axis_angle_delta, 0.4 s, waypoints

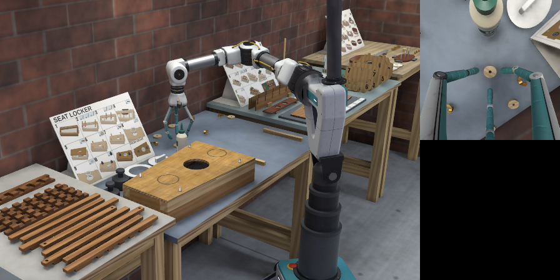R 530 -478 57, 0 0 -100, 86 -51 0, 61, tips 0 -37 199, 31 18 199, -32 18 199. Base. Camera 765 1832 971, -15 -91 -37, -99 16 1

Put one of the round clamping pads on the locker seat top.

position: 0.0 0.0 -1.0; rotation: 0.26 -0.10 0.96 0.5; gripper: 6.1; thumb: 0.0 0.0 0.0; index: 0.0 0.0 0.0; middle: 0.0 0.0 0.0
